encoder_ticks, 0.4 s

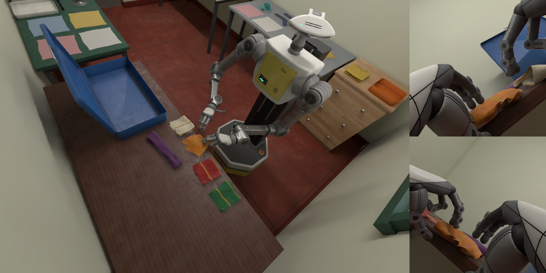R joints 5 35 -47 107 -76 -22 105, 535 -67 801, 69 37 -62, 54 29 79, 54, tips 13 16 134, 26 86 135, 7 86 135, -11 43 71. L joints -8 -3 -27 108 -14 -10 8, 577 34 796, 75 -30 -59, -54 22 -81, 45, tips 13 -20 134, 26 -81 135, 7 -82 135, -11 -43 72. Torso joints 678. Base. Camera 1032 408 1776, -41 -36 -84, -80 58 14
2106,2451,1512,3266,1181,1796,3241,54,13,16,134,26,86,135,7,86,135,-11,43,71,1952,2016,1738,3271,1887,1930,2136,45,13,-20,134,26,-81,135,7,-82,135,-11,-43,72,678,0,0,2048

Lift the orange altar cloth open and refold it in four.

2106,2452,1511,3267,1183,1795,3240,54,13,16,134,26,85,135,7,86,135,-11,44,71,1961,2020,1736,3254,1842,1939,2186,30,15,-27,134,26,-72,135,7,-74,135,-11,-43,72,678,0,0,2048
